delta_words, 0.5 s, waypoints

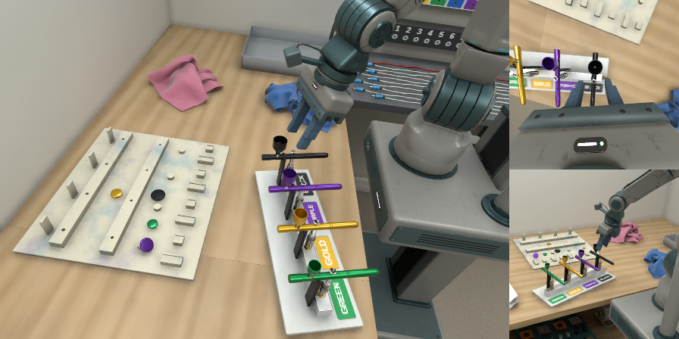R 122 385 498, -27 96 -4, -29 -4 95, 40. Base. Camera 1341, 7 70 71, 100 -9 0

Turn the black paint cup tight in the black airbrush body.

R left 14 up 14 near 2 tipaway 10 ccw 47 tipright 4 B500500500
